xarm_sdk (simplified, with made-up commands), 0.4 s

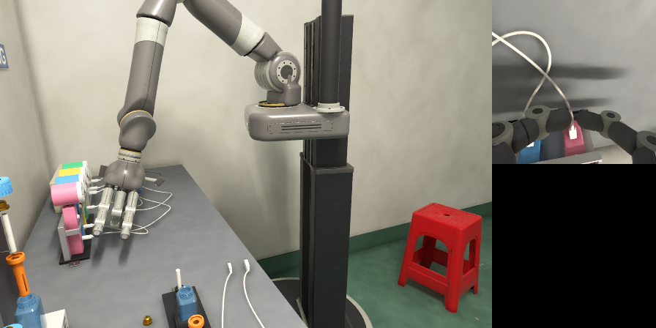R 542 257 64, 27 23 -93, -22 96 18, 5, tips 0 -15 158, 30 125 157, 0 13 160, -30 124 158. Base. Camera 234 1105 462, -6 -96 -28, -100 7 -4
arm.set_servo_cartesian([541.6, 256.9, 64.2, 169.2, 17.9, -170.5])
arm.set_gripper_position(27)
arm.move_thumb(0.0, -15.1, 158.3)
arm.move_index(30.3, 124.7, 156.7)
arm.move_middle(0.0, 13.1, 160.1)
arm.move_ring(-30.3, 123.9, 157.8)
base.move(0.0, 0.0, 0.0)

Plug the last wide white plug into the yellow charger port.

arm.set_servo_cartesian([516.4, 264.7, 68.2, 169.2, 19.9, -176.4])
arm.set_gripper_position(29)
arm.move_thumb(0.0, -14.9, 158.4)
arm.move_index(30.3, 124.6, 156.8)
arm.move_middle(0.0, 13.4, 160.3)
arm.move_ring(-30.3, 125.2, 157.3)
